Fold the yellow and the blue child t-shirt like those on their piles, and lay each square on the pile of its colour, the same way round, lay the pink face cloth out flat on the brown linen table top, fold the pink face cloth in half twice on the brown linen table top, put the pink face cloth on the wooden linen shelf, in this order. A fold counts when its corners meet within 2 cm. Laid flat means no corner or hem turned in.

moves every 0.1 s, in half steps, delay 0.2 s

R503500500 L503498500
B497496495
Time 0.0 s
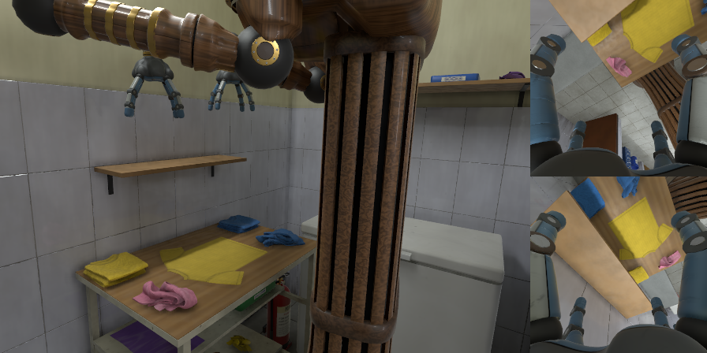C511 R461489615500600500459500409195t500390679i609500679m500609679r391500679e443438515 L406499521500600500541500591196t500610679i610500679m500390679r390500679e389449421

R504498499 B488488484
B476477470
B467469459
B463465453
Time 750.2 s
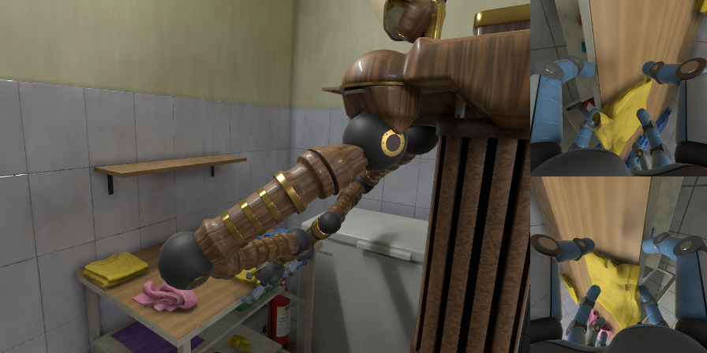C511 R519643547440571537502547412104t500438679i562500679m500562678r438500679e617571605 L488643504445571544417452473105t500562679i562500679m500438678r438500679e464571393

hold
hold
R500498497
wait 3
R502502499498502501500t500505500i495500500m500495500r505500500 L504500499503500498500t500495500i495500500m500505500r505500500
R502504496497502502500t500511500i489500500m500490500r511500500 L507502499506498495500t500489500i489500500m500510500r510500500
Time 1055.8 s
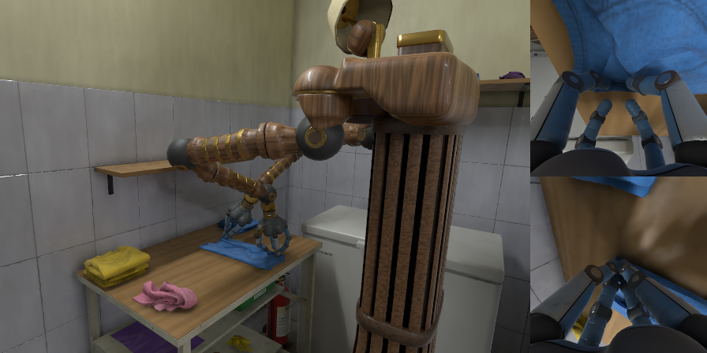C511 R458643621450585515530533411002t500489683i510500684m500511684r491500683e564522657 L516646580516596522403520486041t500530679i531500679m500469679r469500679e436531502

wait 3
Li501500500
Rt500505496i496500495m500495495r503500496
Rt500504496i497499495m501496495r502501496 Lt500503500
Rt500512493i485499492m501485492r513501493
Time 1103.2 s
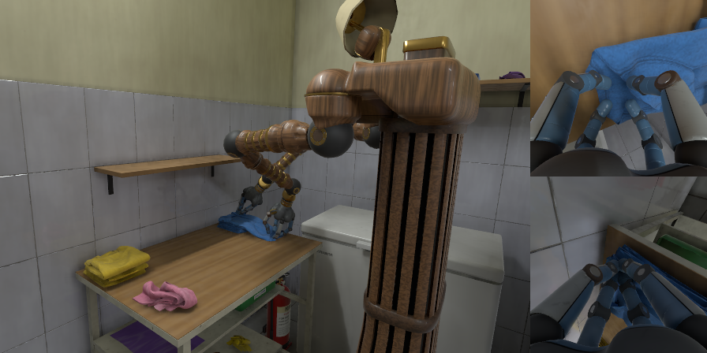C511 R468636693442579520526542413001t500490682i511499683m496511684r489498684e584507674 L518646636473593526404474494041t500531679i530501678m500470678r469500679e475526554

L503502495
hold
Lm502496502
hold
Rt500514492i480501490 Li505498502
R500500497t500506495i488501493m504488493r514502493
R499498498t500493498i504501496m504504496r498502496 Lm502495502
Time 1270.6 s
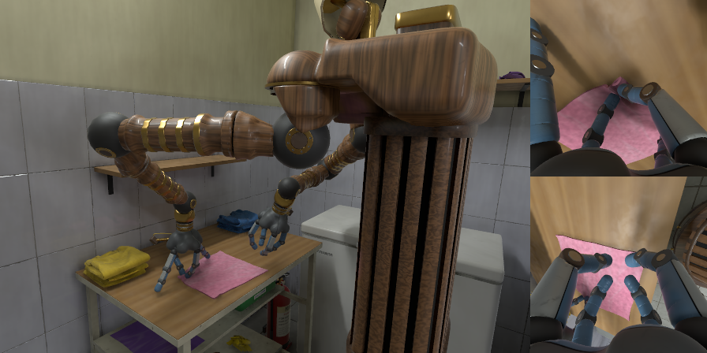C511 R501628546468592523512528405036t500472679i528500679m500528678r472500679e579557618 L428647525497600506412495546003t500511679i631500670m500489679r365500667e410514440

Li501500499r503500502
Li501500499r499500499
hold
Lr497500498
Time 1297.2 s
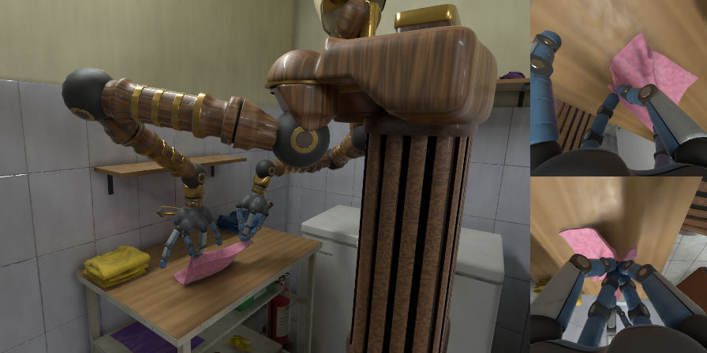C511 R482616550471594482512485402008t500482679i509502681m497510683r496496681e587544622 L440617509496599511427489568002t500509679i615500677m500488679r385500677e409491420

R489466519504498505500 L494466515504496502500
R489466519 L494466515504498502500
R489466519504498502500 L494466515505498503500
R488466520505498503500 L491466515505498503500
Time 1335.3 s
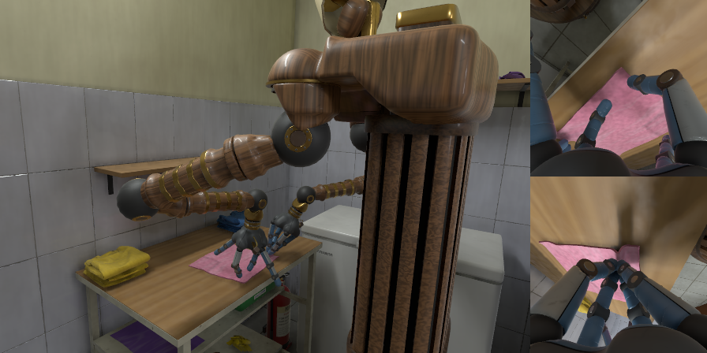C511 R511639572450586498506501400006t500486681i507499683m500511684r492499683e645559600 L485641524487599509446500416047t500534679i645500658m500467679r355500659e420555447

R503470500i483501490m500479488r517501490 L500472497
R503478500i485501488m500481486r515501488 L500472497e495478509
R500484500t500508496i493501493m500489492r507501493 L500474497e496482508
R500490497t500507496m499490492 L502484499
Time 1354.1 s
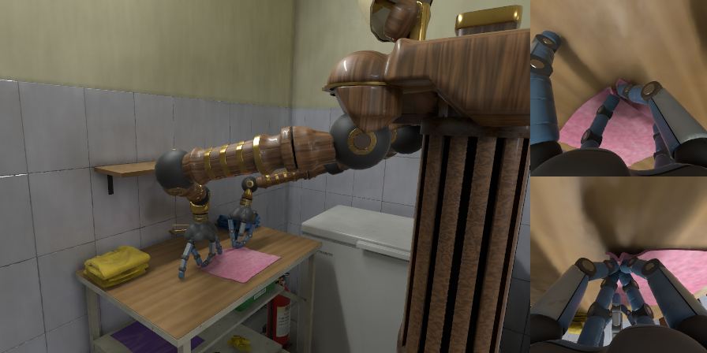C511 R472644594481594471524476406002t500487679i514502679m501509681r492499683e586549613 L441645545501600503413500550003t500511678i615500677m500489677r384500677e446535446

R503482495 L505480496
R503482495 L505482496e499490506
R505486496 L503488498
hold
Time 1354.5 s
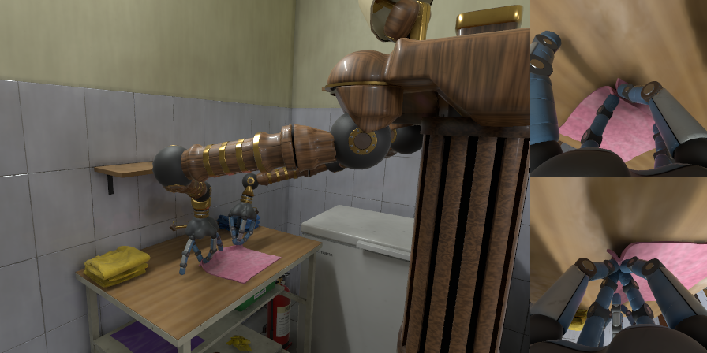C511 R472640593481594471524476406002t500487679i514502679m501509681r492499683e587547615 L441641545501600503413500550003t500511678i615500677m500489677r384500677e445532445

hold
hold
R503494495 L506494495503500500500
R509488493502498503500 L509488493504498502500
R513482490504498505500 L511484491504498505500
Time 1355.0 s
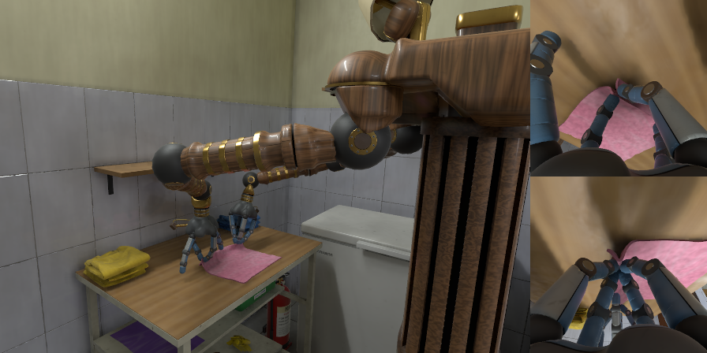C511 R473639593481594471524476406002t500487679i514502679m501509681r492499683e588546615 L442640545502600503413500550003t500511678i615500677m500489677r384500677e445532444

R514482492504500505500 L514484492504500505500
R514482492502500503500 L514484492502502503500
R514482489502498503500 L513482490502502503500
R515480490504500505500e513488507 L514480489505500503500
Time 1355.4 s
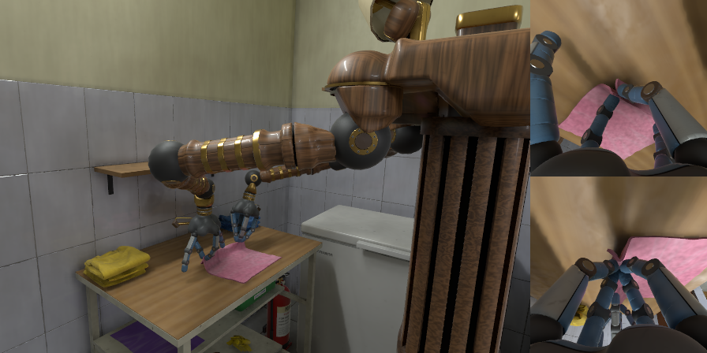C511 R475636591478594473525479406002t500487679i514502679m501509681r492499683e592545617 L444637543499600506413496549003t500511678i615500677m500489677r384500677e443529441

R515480490504500505500 L517480489505500503500
R517478489504500505500 L517478486504500505500
R520478487502500503500 L520478487502500503500
R523480487501498504500 L520482487502502503500e497484492
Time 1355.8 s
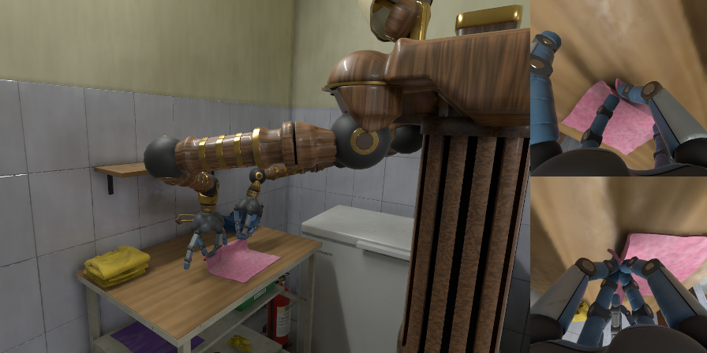C511 R478632590476594476526482405002t500487679i514502679m501509681r492499683e598542619 L447633542496599509413492549003t500511678i615500677m500489677r384500677e442526437

R524482486502498506500 L522484485504502505500
R526482485504500505500 L523482484504500505500
R526484485502500503500 L528482483502500503500
R526488482502498503500e519490505 L529488482502500503500
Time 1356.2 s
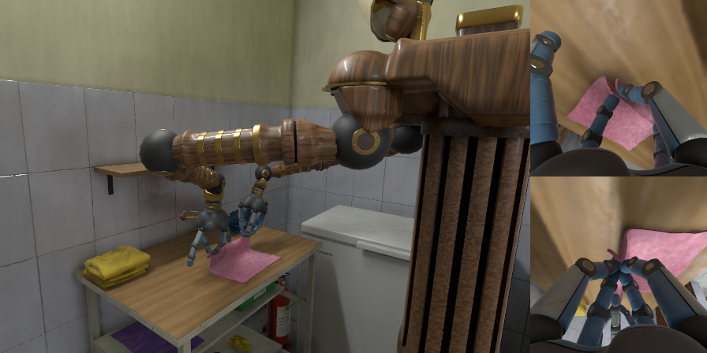C511 R483628587472593478527485405003t500487679i514502679m501509681r492499683e604540621 L452629539492599512414487550003t500511678i615500677m500489677r384500677e441522433

R529492482504498505500 L529492482504500505500
R531494481504500505500 L529494482504500505500
R531496481502500503500 L529498482502502503500
R531500481502500503500 L529502482502502503500
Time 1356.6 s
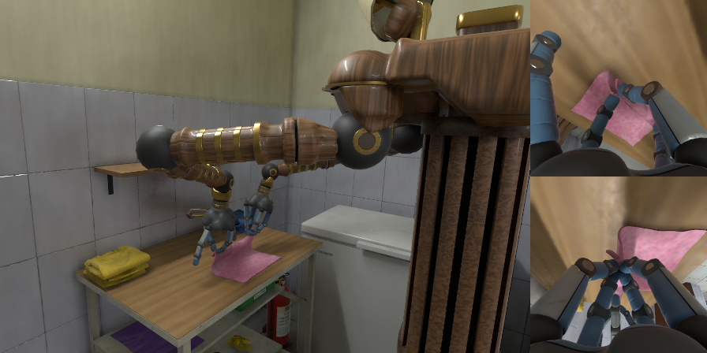C511 R489626584469593480528489405003t500487679i514502679m501509681r492499683e611539622 L458627536489598514415483549003t500511678i615500677m500489677r384500677e440521431

R531506481502498503500 L529506479504500505500
R529510482504498505500 L528510480504500505500
R528512483504500505500 L526514482504500505500
R526516482504500505500 L526516485505500503500e500508497
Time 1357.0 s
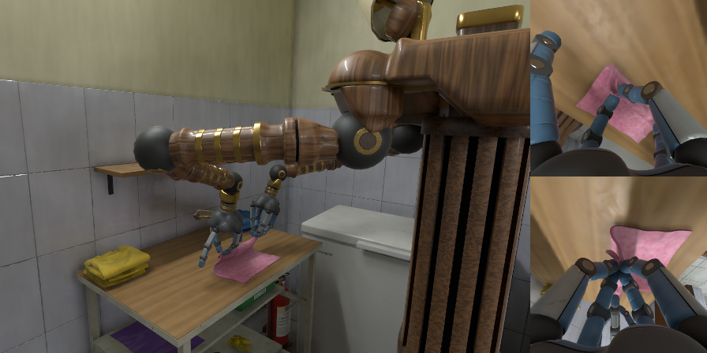C511 R495627580466592482529492405003t500487679i514502679m501509681r492499683e618541622 L464628532486597517416479549003t500511678i615500677m500489677r384500677e440522428

R525516483504500505500 L526516485504502502500e502512499
R523518487502500503500 L522518485502502503500e503520500
R521520488502500503500 L520522487504500505500e503522500
R518520488504498505500 L517522486504500505500
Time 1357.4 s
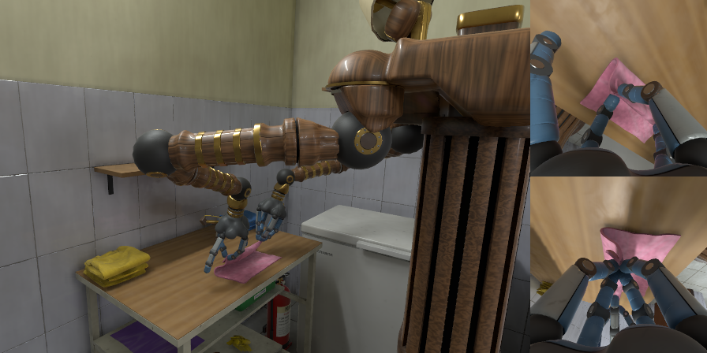C511 R501630577463592485529496404003t500487679i514502679m501509681r492499683e624544621 L469631529483597520417475549003t500511678i615500677m500489677r384500677e440525427

R517522486504498505500 L518520488504500505500
R517520489504500505500 L517520489504500505500
R517520489504500505500 L514520489504502505500
R513520490504500505500 L513520490504502505500
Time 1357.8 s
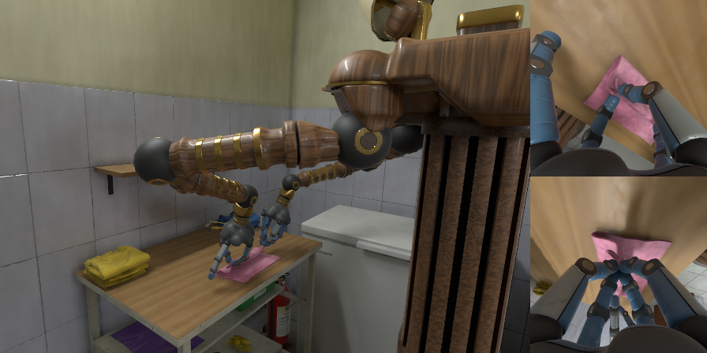C511 R505635575460591486530499405003t500487679i514502679m501509681r492499683e629548620 L473636527480595522417471549003t500512678i615500677m500489677r384500677e441530427

R511520494504500505500 L512520493504500505500
R508518494504500505500 L511520494504500505500
R508516494504500505500 L508516494504500505500
R509514493504500505500 L507516492504500505500
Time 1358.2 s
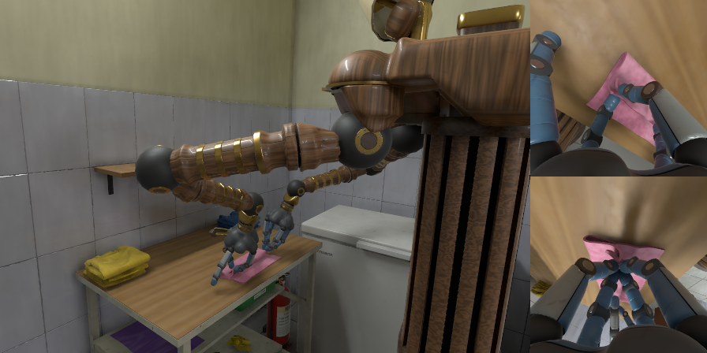C511 R507640574457589489530502405003t500487679i514502679m501509681r492499683e632552618 L475641526477594525419467548003t500512678i615500677m500489677r384500677e442534427

R508512494504500505500 L505514493504500505500
R503506495 L505506496
hold
hold
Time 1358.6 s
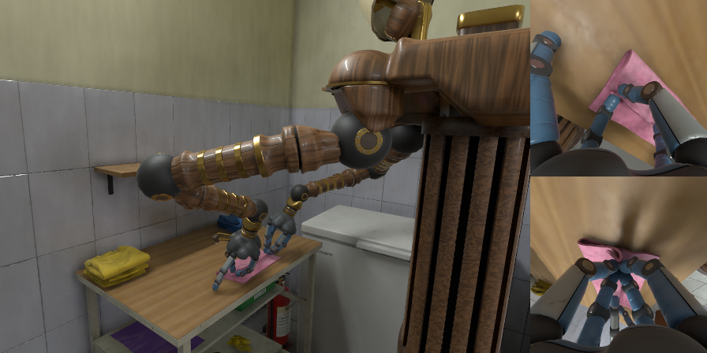C511 R508643573454588491530506405003t500487679i513502679m501509681r492498683e635556616 L477644525474593527420463548003t500512678i615500677m500489677r384500677e442537426

hold
R503488498 L499488498
R505476496 L499476498
R508474494 L496474498
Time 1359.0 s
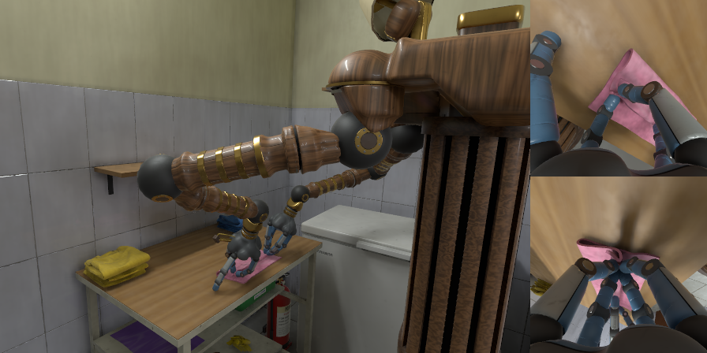C511 R508642573454588491530506405003t500487679i513502679m501509681r492499683e635555616 L476644525474592527420463548003t500512678i615500677m500489677r384500677e442537426

R511478491 L494478499
R514488492 L493490501
R513500494 L493500501
R511512494 L494512499
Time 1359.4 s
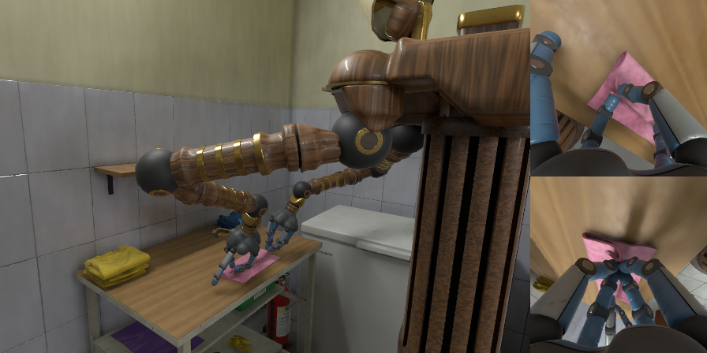C511 R511638572454588491530506405003t500487679i513502679m501509681r492498683e637553617 L475639525474592527420463548003t500512678i615500677m500489677r384500677e442534426

R508518494 L499518498
R505520493 L500520497
R502518496 L499518498
L499510498
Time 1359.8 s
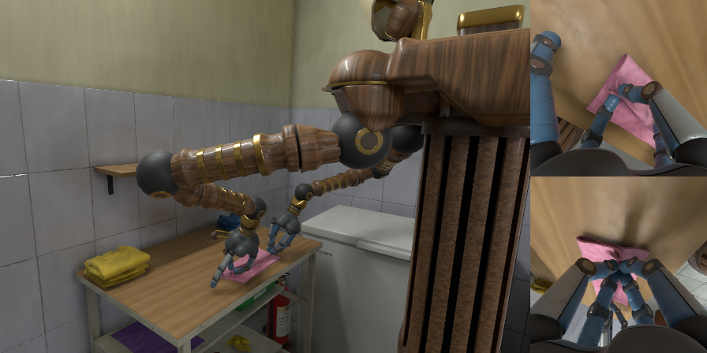C511 R512642571454588491530506405003t500487679i513502679m501509681r492498683e639555616 L475643526474593527420463548003t500512678i615500677m500489677r384500677e442536426

R502502499
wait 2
Rm499484491
Rt500504496i492498494m499491493r510502493 Lt500497497i508500496m500503497r492500496
Rt500495498i503498498m499506498r495502496 Lt500506499i521500489m500493500r480500489
Rt500488501i510498500m499514499r487502498 Lt500512500i524500486m500487502r480500489
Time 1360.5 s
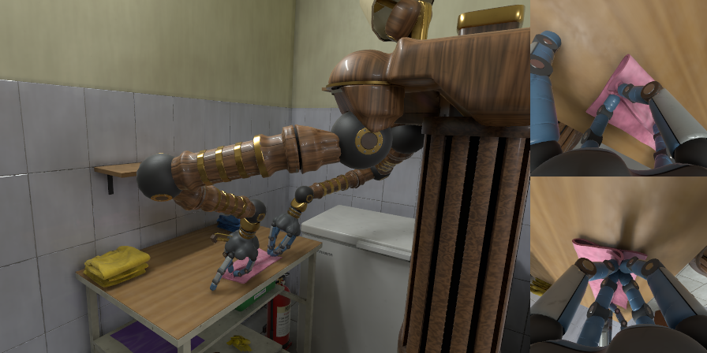C511 R512643571454588491530506405003t500487679i513502679m501509681r492498683e639556615 L474644526474592527420463548003t500512678i615500677m500489677r384500677e442537426

Rt500489501i511498501m500515500r482502498 Lt500513501i519500487m500485503r480500486
Rt500491501i510499501m500511500r486501499 Li512500490r486500489
Rt500498499i505500500r492500499 Lt500503501i508500493m500496501r490500492
Ri501500500
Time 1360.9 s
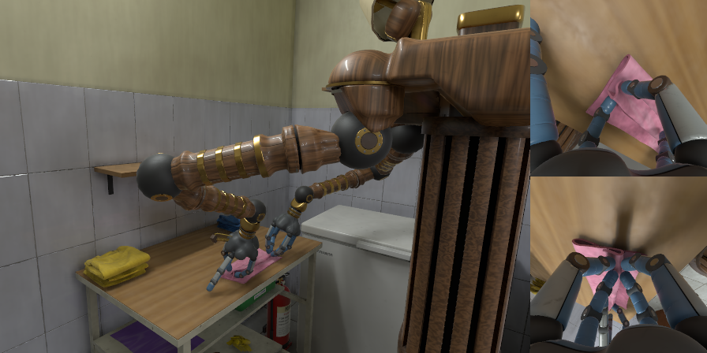C511 R512643571454588491530506405026t500476679i522500679m500521679r480500679e639556615 L474645526474592527420463548027t500524678i639500663m500477678r362500664e442537426

Rt500501500
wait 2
R502496496 L502498496
R505496493 L503498495
R505494491 L507496492
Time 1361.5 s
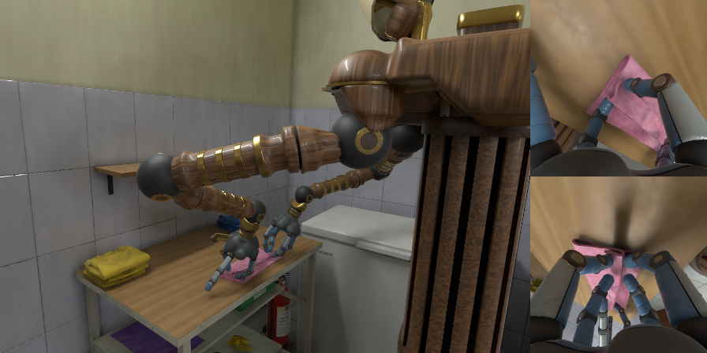C511 R512643571454588491530506405030t500475679i525500679m500524679r475500679e639556615 L474645526474592527420463548031t500525679i646500658m500475679r354500658e442537426

R508494488 L511496491
R512496486 L514498489
R516496485 L517498486
R519498485 L519498485
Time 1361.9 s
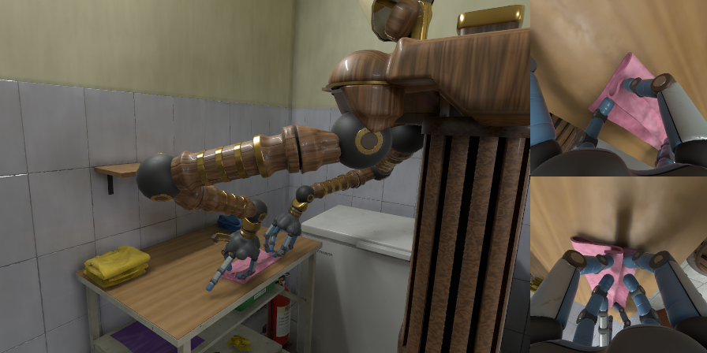C511 R514642569454588491530506405030t500475679i525500679m500524679r475500679e640556615 L476644524474592527420463548031t500525679i646500658m500475679r354500658e442537425

R519498485 L519500485
R518498484 L519500485
R519496485 L519496485
R519492485 L518492484
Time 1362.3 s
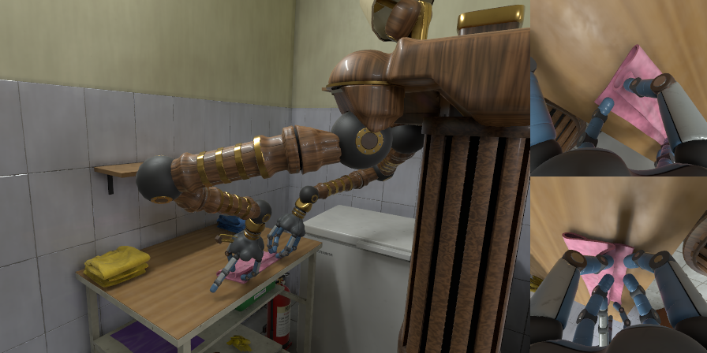C511 R518642566454588491530506405030t500475679i525500679m500524679r475500679e643557614 L480644522474592528420463548031t500525679i646500658m500475679r354500658e443538425

R517488486 L516488485
R513482487 L514482489
R511474489 L513474490
R509464493 L511464491
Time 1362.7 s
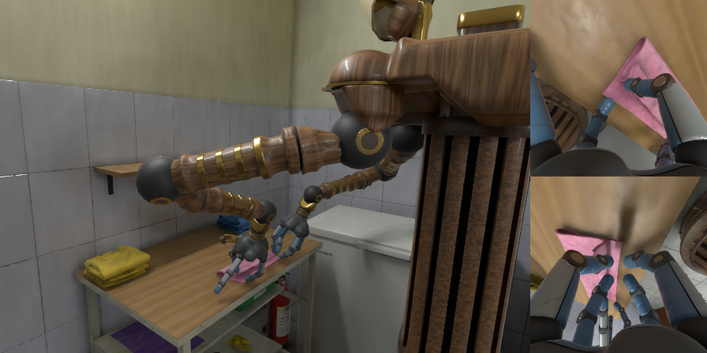C511 R522640564454588491530506405030t500475679i525500679m500524679r475500679e646556614 L484642519473592528420463548031t500525679i646500658m500475679r354500658e442538424

R507456492 L505458493
R503456495 L503456495
R500460497 L503460498
R500470497 L502470499
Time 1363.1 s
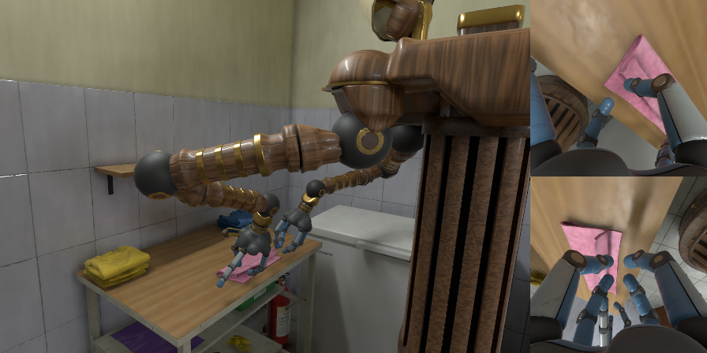C511 R523632562454588491530506405030t500475679i525500679m500524679r475500679e647551615 L485634518473592528420463547031t500525679i646500658m500475679r354500658e441533423

R500480497 L499480498
R499488498
R500496497
L502498499
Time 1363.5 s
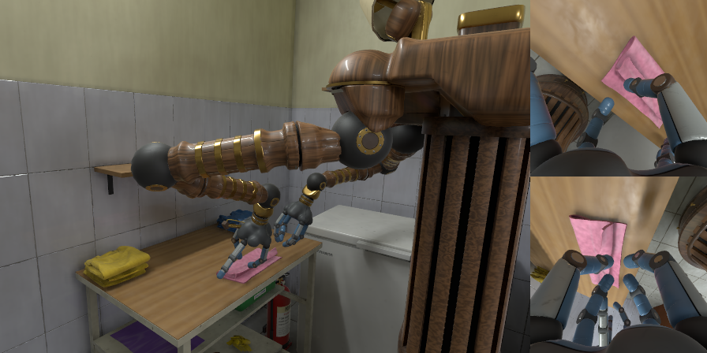C511 R523627562454588491530506405030t500475679i525500679m500524679r475500679e647548617 L485628518474592527420463548031t500525679i646500658m500475679r354500658e441530423

hold
L500498500t500496500m500503500
L492500506t500494500m500505500
L486500514498500501500t500494500m500505500
L481500521497500502500t500494500m500505500
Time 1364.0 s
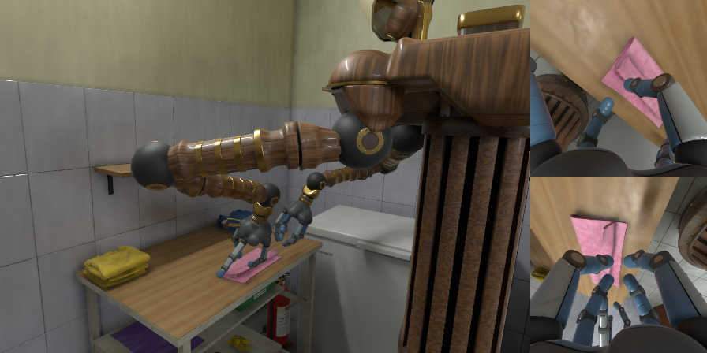C511 R523627562454588491530506405030t500475679i525500679m500524679r475500679e647548617 L485628518474592527420463548028t500523679i646500658m500476679r354500658e441530423

L479500525497500502500t500494500m500505500
L477500526497500502500t500494500m500505500
L477502526495500504500t500494500m500506500
L476504524495500504500t500494500m500506500
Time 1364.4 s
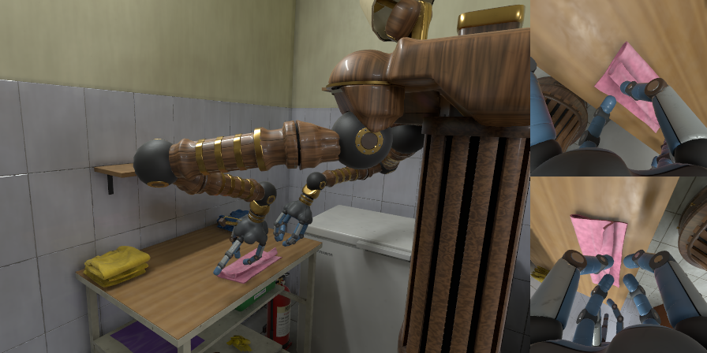C511 R523627562454588491530506405030t500475679i525500679m500524679r475500679e647548617 L481629523472593525421463549014t500515679i646500658m500482679r354500658e441528428

L476506524497500505500t500494499m500506499
L477506523497500502500t500495499m500506499
L479508519497500502500m500506500
L482508516495500504500t500499500m500502500
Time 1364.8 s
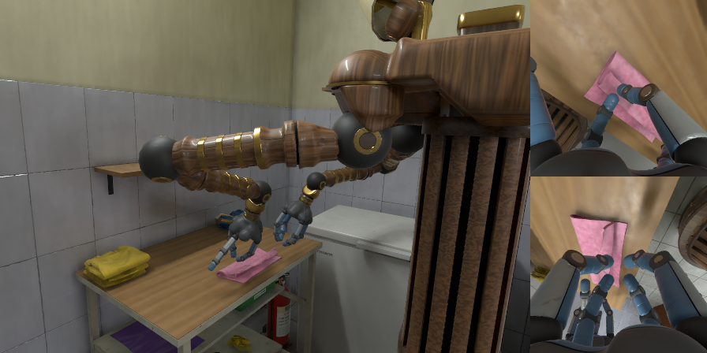C511 R523627562454588491530506405030t500475679i525500679m500524679r475500679e647548617 L475630529470593522422463550000t500508679i646500658m500489679r354500658e442527434

L484510512495500504500t500495498i498500502m500506496r501500501
L486512511i494500505m500506496r504500503
L488518507i493500506r506500505
R500498497 L490522503501500502500i492500506r505500504
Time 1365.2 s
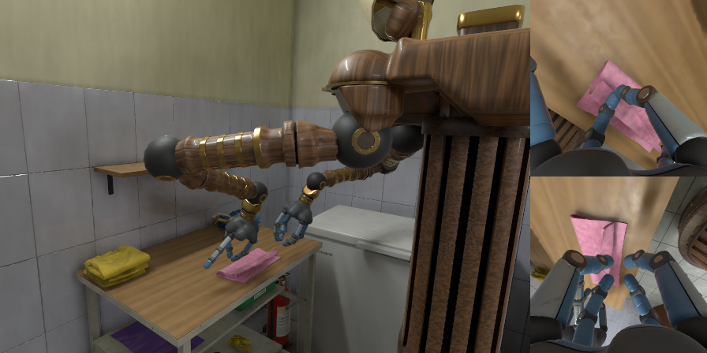C511 R523627562454588491530506405030t500475679i525500679m500524679r475500679e647548617 L471633533468593518423463551000t500507679i645500658m500491679r354500658e443528438

L492524503i493500506r507500506e504510512
L494524502i493500505r507500505
L496522501r505500504
L503520498t500497498i498500501m500505497r501500500
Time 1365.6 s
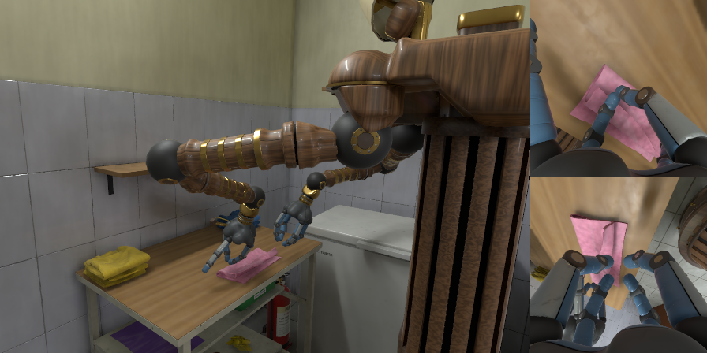C511 R523627562454588491530506405030t500475679i525500679m500524679r475500679e647548617 L469638535467593518423463551000t500506679i637500665m500490679r361500664e443530440

L505518493i499500501r502500501
L508516491r502500501
L510512490t500497498r503500502
L514508489i499500500
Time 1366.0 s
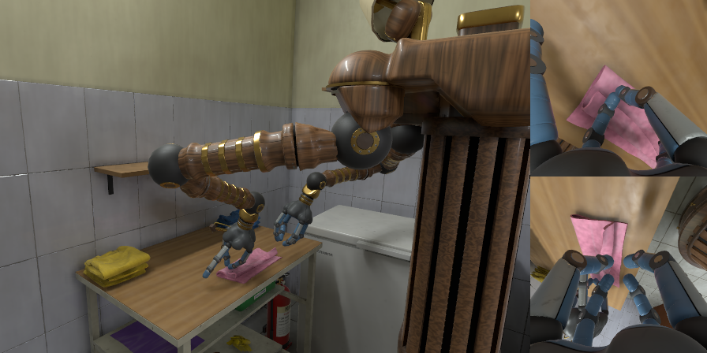C511 R523627562454588491530506405030t500475679i525500679m500524679r475500679e647548617 L469642534467593519423462551000t500506679i633500668m500490679r366500667e444533440

L516504488i500500499
L517502486t500494497i500500499m500509495
L519500485t500491495i495500503m500513493r506500504
L519498482t500490495i493500504r508500505
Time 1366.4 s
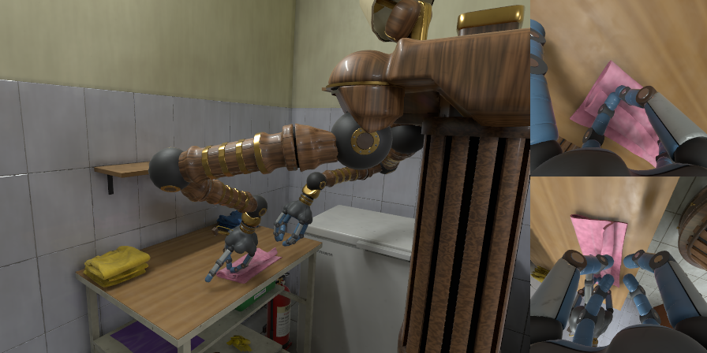C511 R523627562454588491530506405030t500475679i525500679m500524679r475500679e647548617 L472644532467593519423462551000t500506679i631500668m500491679r368500668e444535440

L519498482t500491495i492500504m500513493r508500505
L520500484i492500504r507500504
L520500484i494500504r506500503
L519498482i496500503
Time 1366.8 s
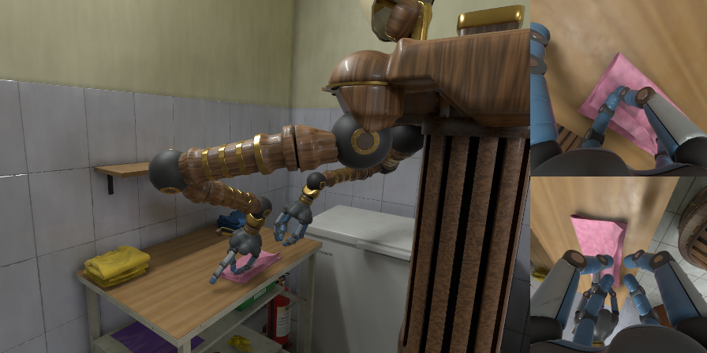C511 R523627562454588491530506405030t500475679i525500679m500524679r475500679e647548617 L476644529467593519423462551000t500505679i624500672m500491679r375500673e444536439

L519498482i495500503r504500502
L520498484i495500502r504500502
L522498483
L520498484r503500501
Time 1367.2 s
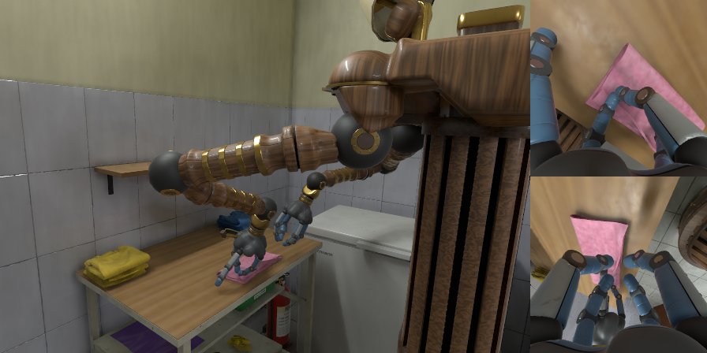C511 R523627562454588491530506405030t500475679i525500679m500524679r475500679e647548617 L481644526467593519423462551000t500505679i618500676m500491679r381500676e444537438

L520498484
L520494484
L518490484
L516484485
